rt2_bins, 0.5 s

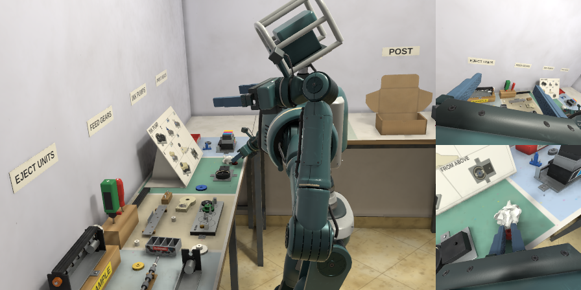R 294 -679 26, 69 -32 -65, -42 -91 0, 13. L 216 312 561, 90 -43 -12, -43 -90 3, 110. Base. Camera 141 1297 780, 11 -94 -32, -99 -10 -6

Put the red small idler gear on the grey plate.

0 119 133 134 128 128 128 255 128 128 128 128 128 128 0 128 128 128
